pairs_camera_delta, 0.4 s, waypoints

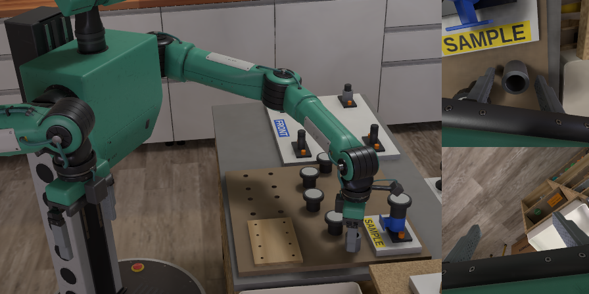R -229 147 1027, 5 87 48, 46 -45 77, 110. L 318 220 1428, 5 88 48, -28 47 -84, 62. Base. Camera 942, -5 -87 -48

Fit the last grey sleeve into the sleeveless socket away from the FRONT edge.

R: position x=+0 y=+0 z=+0 rotation rx=-0.1 ry=+0.0 rz=+0.0 | L: position x=+0 y=+0 z=+0 rotation rx=+0.0 ry=-0.2 rz=-0.3 grip=-31 | base forward=+0 left=+0 turn_left=+0.0
